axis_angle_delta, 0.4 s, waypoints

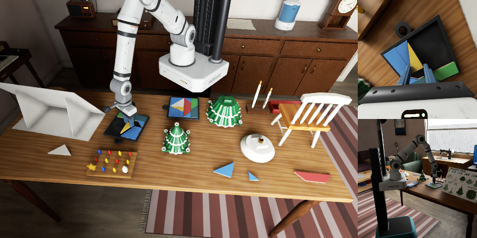R 538 76 45, 0 0 -100, 2 -100 0, 33. Base. Camera 890 721 774, -53 -47 -71, -68 74 2

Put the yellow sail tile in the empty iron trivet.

position: 0.1 0.1 -0.3; rotation: 0.66 -0.74 0.12 0.1; gripper: 2.3
base: 0.0 0.0 0.0
